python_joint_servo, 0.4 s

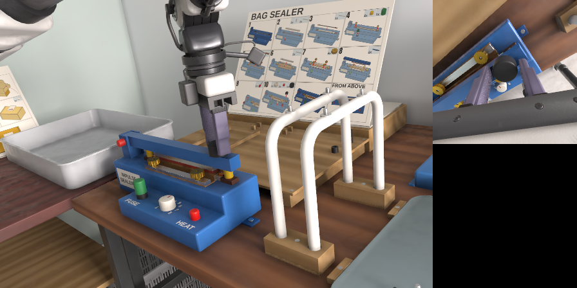R joints 74 106 -97 131 -82 74 86, 596 -60 105, 0 0 -100, -51 -86 0, 43. Torso joints 660. Base. Camera 113 -474 328, 71 62 -33, 60 -78 -15
arm.servo_j([1.298, 1.845, -1.693, 2.290, -1.435, 1.300, 1.495])
arm.gripper.move(0.043)
torso.move(0.660)
base.move(0.000, 0.000, 0.000)

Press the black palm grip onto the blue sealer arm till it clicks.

arm.servo_j([1.307, 1.851, -1.657, 2.291, -1.409, 1.324, 1.486])
torso.move(0.661)
